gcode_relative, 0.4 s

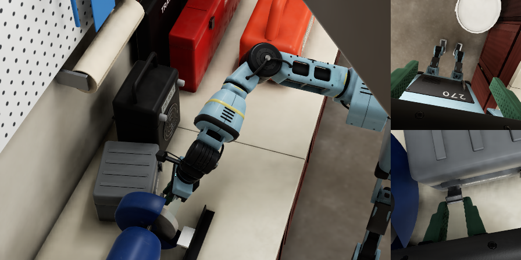R 430 -718 94, 12 -46 -88, -97 -24 0, 24. L 299 -11 369, 0 0 -100, 0 -100 0, 110. Camera 1367 -293 1533, -62 -22 -75, -33 94 -1

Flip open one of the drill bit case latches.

T1 G91 G1 X-1.7 Y5.9 Z-27.6 A-0.2 B0.1 C-0.1 S20.9
